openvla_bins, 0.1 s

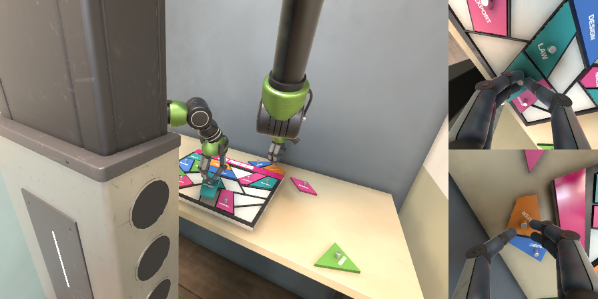R 233 45 991, -9 91 39, -66 25 -71, 21, tips 0 -20 145, 12 18 147, -12 19 146. L -42 97 752, -11 93 35, 84 -10 53, 0, tips 0 9 145, 12 -8 146, -12 -10 147. Base. Camera 1267, 8 -91 -40

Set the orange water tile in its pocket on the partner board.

128 128 128 128 128 128 43 128 128 128 128 128 128 128 128 128 128 129 129 128 128 128 0 128 128 128 128 128 128 128 128 128 128 128 128
